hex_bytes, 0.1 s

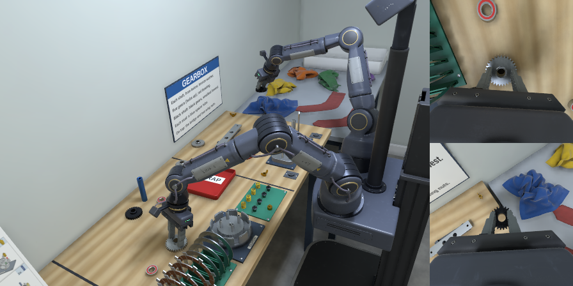R 177 671 1642, -28 83 48, 86 0 50, 25. L -199 836 799, -16 98 -13, -65 0 76, 41. Base. Camera 860, -4 52 86, 100 9 0

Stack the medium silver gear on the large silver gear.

800800800800800800FD0800800800800800800FCC800800800
